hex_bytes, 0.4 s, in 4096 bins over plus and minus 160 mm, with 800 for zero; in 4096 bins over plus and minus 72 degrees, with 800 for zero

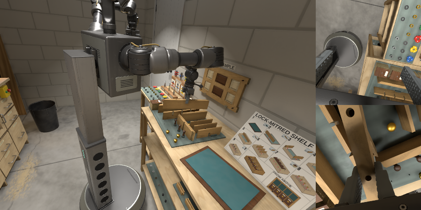R 258 471 987, 0 100 0, 11 0 -99, 21. L -211 147 1368, 0 100 0, 94 0 35, 110. Base. Camera 1519, 4 47 88, 100 -8 0

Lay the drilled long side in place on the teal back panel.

866CB683F7FF80293AFFE800800800800800800000800800800
